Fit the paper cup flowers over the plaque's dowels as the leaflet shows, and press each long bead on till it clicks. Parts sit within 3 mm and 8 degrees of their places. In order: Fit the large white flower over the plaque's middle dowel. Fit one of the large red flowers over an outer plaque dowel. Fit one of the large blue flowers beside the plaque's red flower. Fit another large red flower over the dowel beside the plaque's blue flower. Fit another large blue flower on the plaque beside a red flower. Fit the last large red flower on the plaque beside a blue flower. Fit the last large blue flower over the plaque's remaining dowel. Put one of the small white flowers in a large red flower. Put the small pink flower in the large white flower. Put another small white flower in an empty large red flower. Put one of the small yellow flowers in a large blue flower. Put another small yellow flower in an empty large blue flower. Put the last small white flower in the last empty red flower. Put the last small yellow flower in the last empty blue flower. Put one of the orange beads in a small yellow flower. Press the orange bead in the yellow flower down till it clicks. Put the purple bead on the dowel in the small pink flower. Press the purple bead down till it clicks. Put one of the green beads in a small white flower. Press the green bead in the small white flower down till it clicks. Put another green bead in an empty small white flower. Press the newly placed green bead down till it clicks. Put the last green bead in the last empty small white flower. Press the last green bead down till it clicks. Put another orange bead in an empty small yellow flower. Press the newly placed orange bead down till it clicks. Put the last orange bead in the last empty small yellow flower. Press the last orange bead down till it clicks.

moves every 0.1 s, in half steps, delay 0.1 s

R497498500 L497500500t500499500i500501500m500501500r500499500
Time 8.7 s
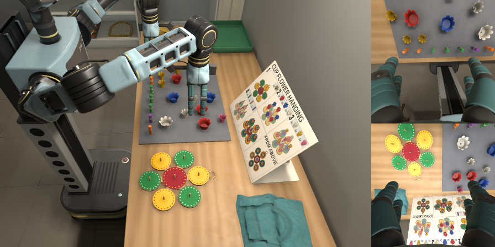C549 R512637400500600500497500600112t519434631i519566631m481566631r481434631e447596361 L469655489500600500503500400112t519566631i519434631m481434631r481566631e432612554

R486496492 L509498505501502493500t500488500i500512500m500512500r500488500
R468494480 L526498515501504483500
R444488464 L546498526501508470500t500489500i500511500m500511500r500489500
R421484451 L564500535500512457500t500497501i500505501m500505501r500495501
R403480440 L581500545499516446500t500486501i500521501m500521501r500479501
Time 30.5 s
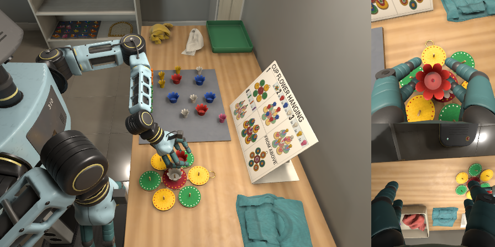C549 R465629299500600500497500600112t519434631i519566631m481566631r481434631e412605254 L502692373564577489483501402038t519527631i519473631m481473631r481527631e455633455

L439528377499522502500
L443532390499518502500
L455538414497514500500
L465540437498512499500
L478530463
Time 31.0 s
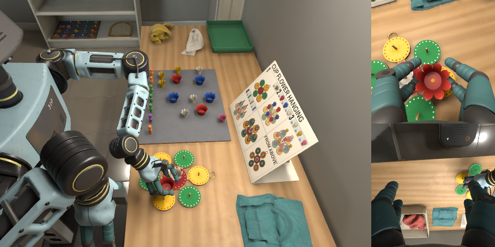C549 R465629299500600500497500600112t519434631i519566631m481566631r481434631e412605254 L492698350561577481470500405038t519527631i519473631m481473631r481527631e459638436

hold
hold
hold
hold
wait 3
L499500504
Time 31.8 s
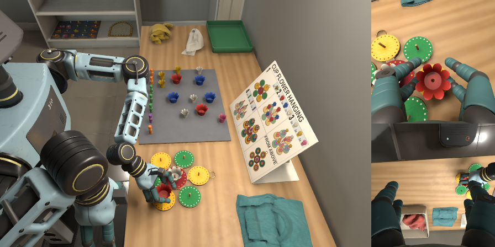C549 R465629299500600500497500600112t519434631i519566631m481566631r481434631e412605254 L490701347561577479468500405038t519527631i519473631m481473631r481527631e459640432

Lm500502500
Lr500499500
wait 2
L497504500
L497510500
L497516500m500501500
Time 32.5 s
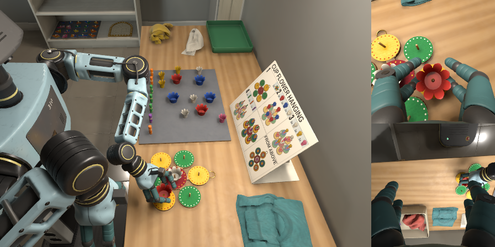C549 R465629299500600500497500600112t519434631i519566631m481566631r481434631e412605254 L490702347561577479468500405038t519527631i519473631m481473631r481527631e459640433

L497518500
L499524502
L498528503
L498528503
L498526503
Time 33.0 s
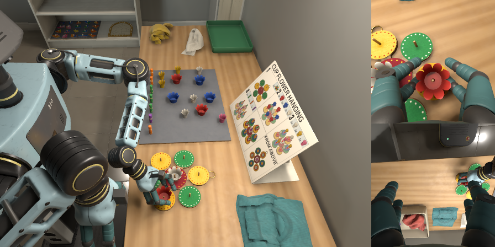C549 R465629299500600500497500600112t519434631i519566631m481566631r481434631e412605254 L490707347561577479468500405038t519527631i519473631m481473631r481527631e459643432

L499518502
Lr500498499e501498493
hold
hold
Lm500501499
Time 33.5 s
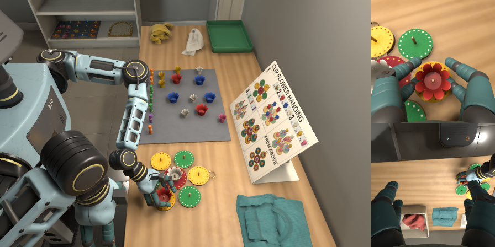C549 R465629299500600500497500600112t519434631i519566631m481566631r481434631e412605254 L490709347561577479468500405038t519527631i519473631m481473631r481527631e459644431

hold
Lt500506500i500494500m500495499r500505500
Lt500514500i500486500m500485499r500516500
L496496502t500513500m500485500r500516500
Lm500490500r500510500
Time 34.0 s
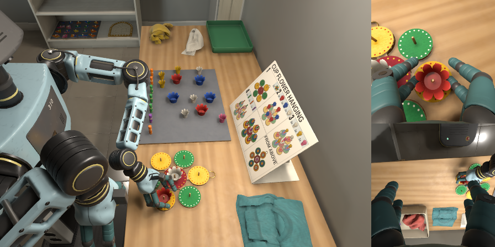C549 R465629299500600500497500600112t519434631i519566631m481566631r481434631e412605254 L490709347561577479468500405059t519538631i519463631m481462631r481538631e459643431

Li500496500
L499498502m500499500
L499496502
L499490502
L499478502
L499462502
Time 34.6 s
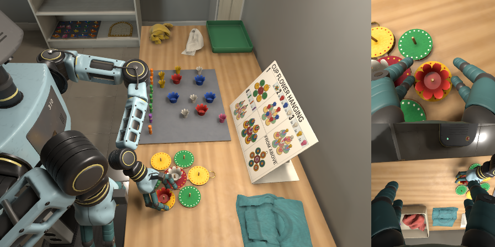C549 R465629299500600500497500600112t519434631i519566631m481566631r481434631e412605254 L490708347561577479468500405065t519541631i519459631m481459631r481541631e459643431

L501448506
L507438523
L518436549
L531442585
L538452613500498500500
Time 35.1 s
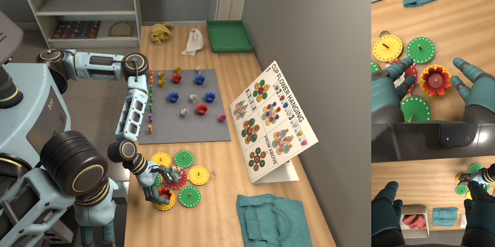C549 R465629298500600500497500600112t519434631i519566631m481566631r481434631e412605254 L491699350561576479468500405065t519541631i519459631m481459631r481541631e459638435

L543462634
L541472643
L536480649
L532484651
L527488655502498501500e424484621
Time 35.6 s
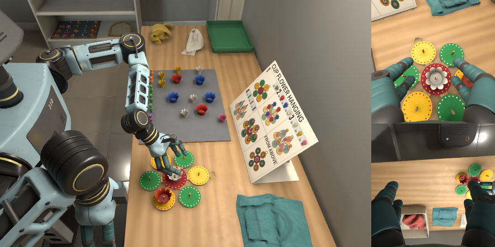C549 R465629299500600500497500600112t519434631i519566631m481566631r481434631e412606254 L499692374561576479468500405065t519541631i519459631m481459631r481541631e453633460

L521492656
L517494655
L509498654500498500500
L504498655
L498500656500496500500
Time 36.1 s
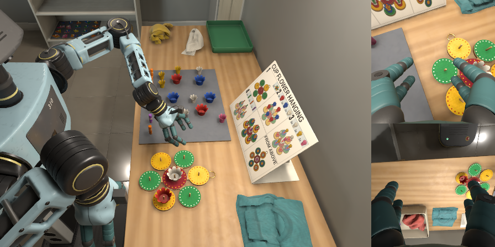C549 R465629299500600500497500600112t519434631i519566631m481566631r481434631e412605254 L504690408561577480469500405065t519541631i519459631m481459631r481541631e431632486

L493504656
L487506654
L479508654
L475510653500498500500
L471512652
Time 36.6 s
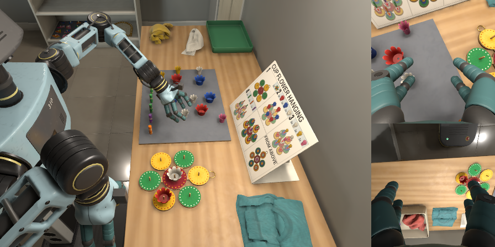C549 R465629299500600500497500600112t519434631i519566631m481566631r481434631e412605254 L502691436561577480470500405065t519541631i519459631m481459631r481541631e412634496

L466516648
L463518639500498500500
L463522626
L467528601e440514496
L473530578
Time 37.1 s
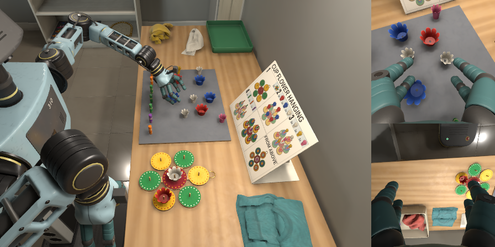C549 R465629299500600500497500600112t519434631i519566631m481566631r481434631e412605254 L495695466561577480471499404065t519541631i519459631m481459631r481541631e389637500

L483522548
hold
hold
hold
hold
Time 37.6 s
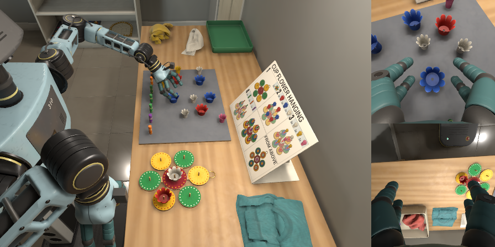C549 R465629299500600500497500600112t519434631i519566631m481566631r481434631e412605254 L493699474561577481471499404065t519541631i519459631m481459631r481541631e386638499

hold
hold
hold
L498498496
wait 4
L501514498
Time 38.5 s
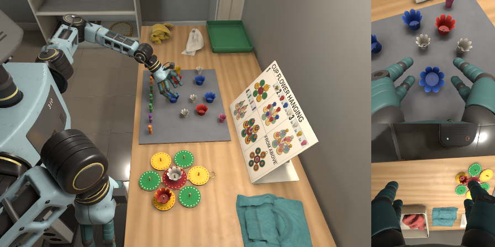C549 R465629299500600500497500600112t519434631i519566631m481566631r481434631e412605254 L493698474561577481471499404065t519541631i519459631m481459631r481541631e386638499

L503530500501500498500t500494500i500506500m500507500r500494500
L503546500t500498500i500503500m500503500r500497500
L502552501t500495500i500508500m500508500r500492500
L500548500t500495500i500505500r500495500
L498538499i500505500r500495500
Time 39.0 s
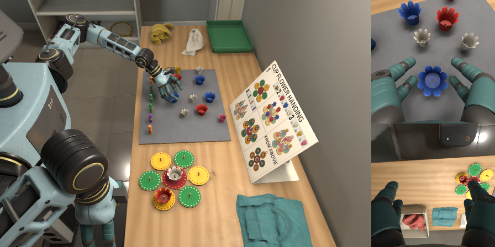C549 R465629299500600500497500600112t519434631i519566631m481566631r481434631e412605254 L494706474562577481471500404056t519536631i519465631m481464631r481536631e389638500

L497524500t500495500i500505500m500505500r500495500
Lt500499500i500501500m500501500r500499500
Lt500496499i500506499m500506499r500494499
L498500499t500495500i500504500m500504500r500495500
Lt500497500i500504500r500496500
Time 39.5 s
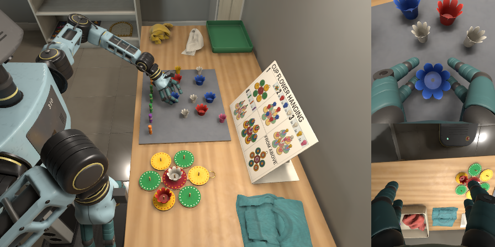C549 R465629299500600500497500600112t519434631i519566631m481566631r481434631e412605254 L494710474562576481471500404044t519530631i519470631m481470630r481530631e390638500

Lt500495500i500509499m500508499r500492499
Lt500499500i500502500m500502500r500498500
Lt500496499i500505499m500506499r500494499
L498490499t500501501i500497501m500500501r500500501
L498480499t500501501
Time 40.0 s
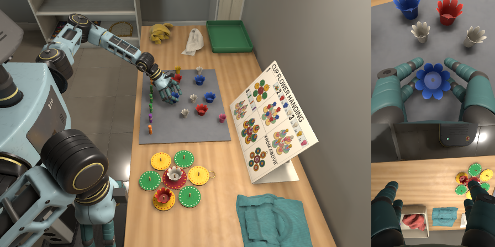C549 R465629299500600500497500600112t519434631i519566631m481566631r481434631e412605254 L494710474562576481471500404032t519525630i519477630m481473631r481527631e391638500

L498462499
L497452500t500501500i500498500
L498458499
hold
hold
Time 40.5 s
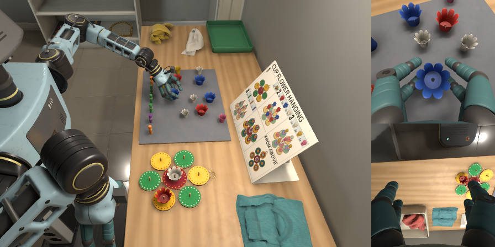C549 R465629299500600500497500600112t519434631i519566631m481566631r481434631e412605254 L494703474562577481471500404038t519527631i519473631m481472632r481528632e388638500

Lr500499499
Lm500502499
hold
hold
hold
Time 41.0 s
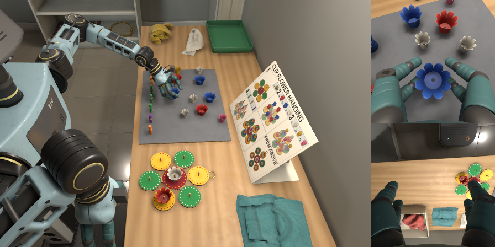C549 R465629299500600500497500600112t519434631i519566631m481566631r481434631e412605254 L494702474562576481471500404038t519527631i519473631m481473631r481528631e388638500

L500480490
L502464474500504500500
L506452449500508500500
L510450422500514500500r500498500
L515456395500518500500m500501500
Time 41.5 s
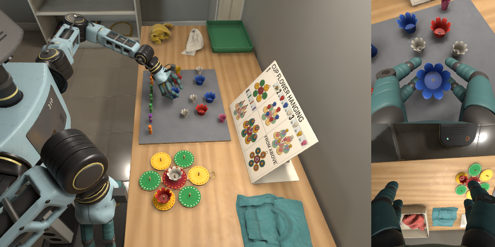C549 R465629299500600500497500600112t519434631i519566631m481566631r481434631e412605254 L495696468561577479468500405038t519527631i519473631m481473631r481528631e389638500

L517464377500520500500
L519472365500522500500
L520478361500522500500e587482489
Re498496499 L519484358500524500500e596478484
L519488358500524500500e604478474
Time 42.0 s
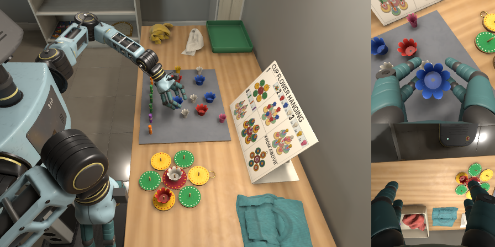C549 R465629299500600500497500600112t519434631i519566631m481566631r481434631e412605254 L498691445557577472456500410038t519527631i519473631m481473631r481527631e400636499

L519492358498524499500m500502500e603476469
L518496359498524499500r500498500
L518498359498524499500
L518500359500524500500
L518502357500524500500
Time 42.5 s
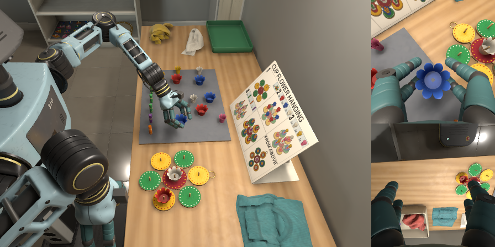C549 R465629299500600500497500600112t519434631i519566631m481566631r481434631e412605254 L503690413551577462441500420038t519527631i519473631m481473631r481527631e425631490

L518504357498524499500
L518506357498524499500e595496417
L519510358498524499500e591498406
L519512358498524499500r500498499
L518514359498524499500
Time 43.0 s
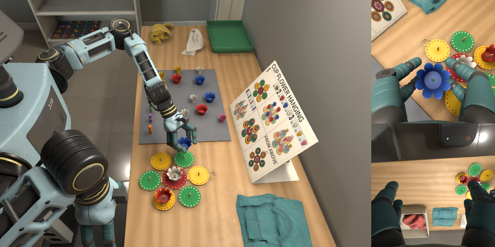C549 R465629299500600500497500600112t519434631i519566631m481566631r481434631e412605254 L507692388545577455429500429038t519527631i519473631m481473631r481527631e441630477

L518516359498524499500
L518520362498524499500
L518524369498522499500
L515528383498520499500
L511532407497516498500
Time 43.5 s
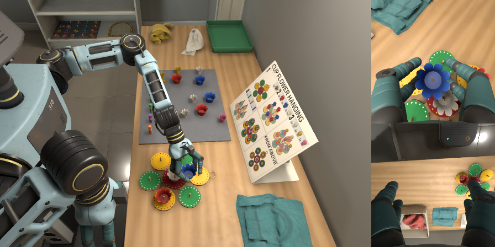C549 R465629299500600500497500600112t519434631i519566631m481566631r481434631e412606254 L511697358536578448418500443038t519527631i519473631m481473631r481527631e456635452

L509534433497510498500r500499500
L505526461497506498500
hold
hold
hold
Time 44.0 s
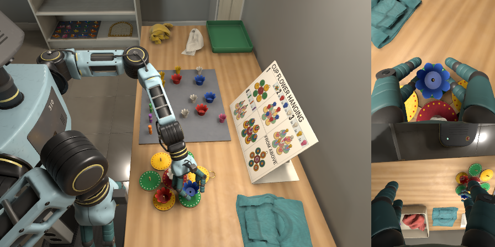C549 R465629299500600500497500600112t519434631i519566631m481566631r481434631e412606254 L512701349534577446415500447038t519527631i519473631m481473631r481527631e458639444

L499500502500500500500
L499498502r500499501
L499498502
hold
Lr500498500
hold
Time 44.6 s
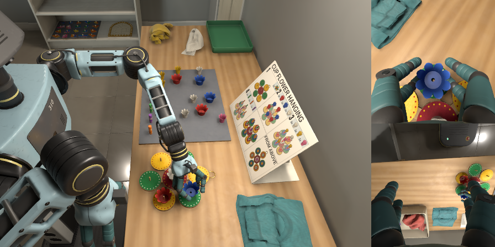C549 R465629299500600500497500600112t519434631i519566631m481566631r481434631e412606254 L512701349534577446415500447038t519527631i519473631m481473631r481527632e458639444

L496504502r500498499
L493508502e501496496
L493514502e500500497
L495516504
L495524504
L496530502
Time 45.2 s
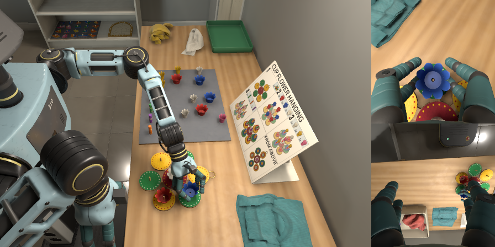C549 R465629299500600500497500600112t519434631i519566631m481566631r481434631e412605254 L512704349534577446415500447038t519527631i519473631m481473631r481527631e458639443

L497530500m500502499
L499526502
hold
L498508503
hold
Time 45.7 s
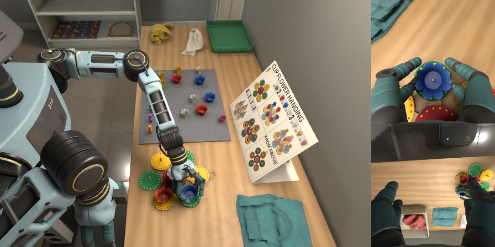C549 R465629299500600500497500600112t519434631i519566631m481566631r481434631e412605254 L512709349534577446415500447038t519527631i519473631m481473631r481527631e458642442

hold
Lm500501500
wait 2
Lr500499499
L498498503
Lm500501500
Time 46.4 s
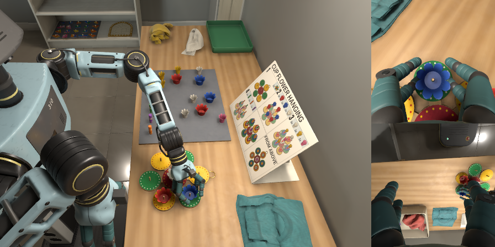C549 R465629299500600500497500600112t519434631i519566631m481566631r481434631e412605254 L512709349534577446415500447038t519527631i519473631m481473631r481527631e458642442

hold
L498498503
hold
hold
Lr500498500
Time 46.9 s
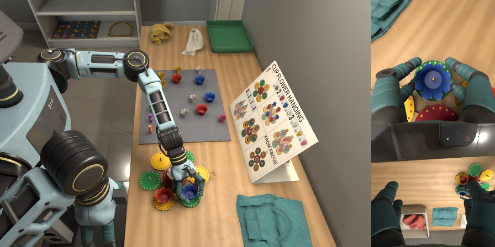C549 R465629299500600500497500600112t519434631i519566631m481566631r481434631e412605254 L512709349534577446415500447038t519527631i519473631m481473631r481527630e458642443

Lm500502501
Lt500511500i500489500m500490501r500510501
Lt500514500i500486500m500484500r500516500
L498494503r500515500
L498484503m500492499r500508500
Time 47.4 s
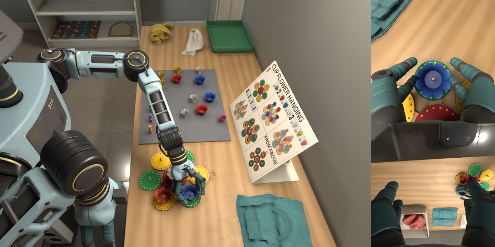C549 R465629299500600500497500600112t519434631i519566631m481566631r481434631e412605254 L512709349534577446415500447058t519538631i519464631m481463632r481537631e458642443

L499470502m500498500r500502500
L499454502
L498442509m500501500
L501436528500496500500
L506438558500492500500
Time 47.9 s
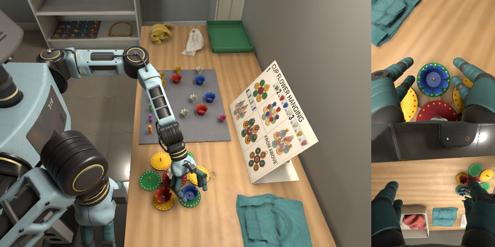C549 R465629299500600500497500600112t519434631i519566631m481566631r481434631e412605254 L512700351534577446416500446065t519541631i519460631m481459631r481542631e458637445

L510444589500486500500
L513454614500482500500
L516464629500480500500
L517474635500478500500e456482592
Re506504499 L516482639499478502500e452484584
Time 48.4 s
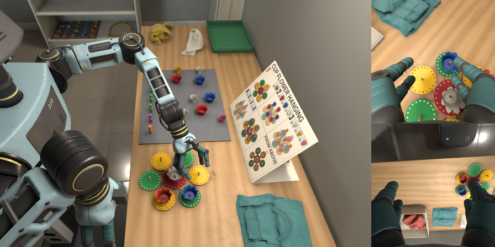C549 R465629299500600500497500600112t519434631i519566631m481566631r481434631e412605254 L515691372541577450422500437065t519541631i519460631m481459631r481542631e452632462

L518488640499478502500
L516494642500478500500
L516496642502476501500
L516498642502476501500
L518500640502476501500
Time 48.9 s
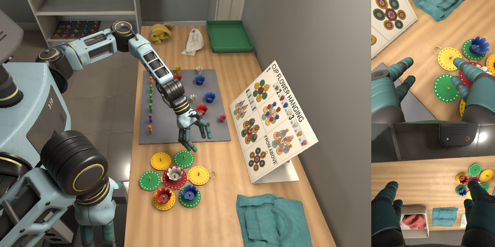C549 R465629299500600500497500600112t519434631i519566631m481566631r481434631e412606253 L519690399548577457433500426066t519541631i519460631m481459631r481542631e441631477

L518504640500478500500
L518506640500478500500
L518508640500478500500e448504541
L516512639500478500500
L516514639500476500500
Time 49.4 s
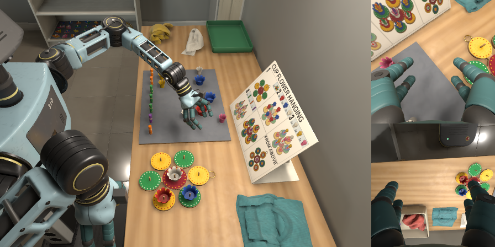C549 R465629299500600500497500600112t519434631i519566631m481566631r481434631e412606253 L523691427554576464445499417066t519541631i519460631m481459631r481542631e430633487

L515518633503478500500
L516522626503478500500
L512526608503482500500
L511530584500486500500
L506528558500490500500
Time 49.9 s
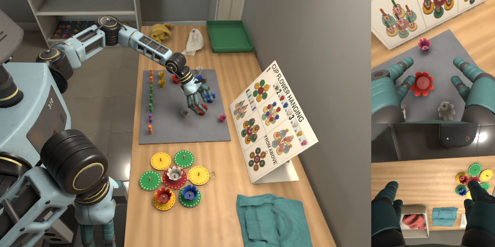C549 R465629299500600500497500600112t519434631i519566631m481566631r481434631e412606253 L526695449558577471456500410066t519541631i519460631m481459631r481542631e425635491

L503520532
hold
hold
hold
hold
hold
